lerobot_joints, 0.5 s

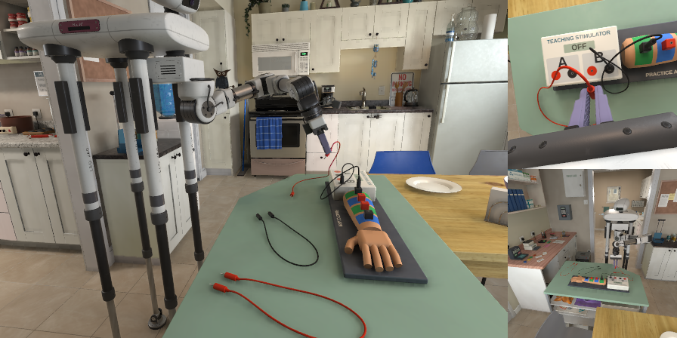R joints -58 102 85 127 100 80 102, 703 -39 175, 39 3 -92, 10 -100 1, 10. Torso joints 687. Base. Camera 625 -1049 392, -17 95 -27, 99 17 -3
{"j1.pos": -57.9, "j2.pos": 102.3, "j3.pos": 85.5, "j4.pos": 127.2, "j5.pos": 100.0, "j6.pos": 80.1, "j7.pos": 102.3, "grip.pos": 9, "t1.pos": 686.8, "forward.pos": 0.0, "left.pos": 0.0, "turn_left.pos": 0.0}

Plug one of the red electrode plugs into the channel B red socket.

{"j1.pos": -74.6, "j2.pos": 90.5, "j3.pos": 93.5, "j4.pos": 133.8, "j5.pos": 126.8, "j6.pos": 47.2, "j7.pos": 131.8, "grip.pos": 0, "t1.pos": 686.8, "forward.pos": 0.0, "left.pos": 0.0, "turn_left.pos": 0.0}
